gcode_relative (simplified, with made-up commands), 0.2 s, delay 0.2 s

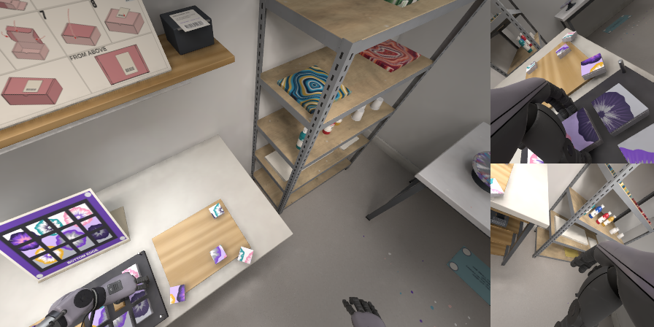R 213 -319 182, 0 -16 -99, 98 18 -3, 96, tips 15 -12 123, 26 105 124, 5 106 125, -16 106 122, -40 102 103. L 147 419 39, -1 -1 -100, -71 70 0, 61, tips 15 -8 125, 24 -84 126, 5 -84 125, -12 -42 56, -28 -40 51. Base. Camera 228 14 956, 52 11 -85, 21 -98 0

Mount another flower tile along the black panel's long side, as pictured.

T2 G91 G1 X18.0 Y-10.7 Z18.9 A0.0 B0.0 C0.0 S64.6
T2 M100 (ring) 0.2 0.5 1.0
T2 M100 (little) -0.7 0.1 1.4
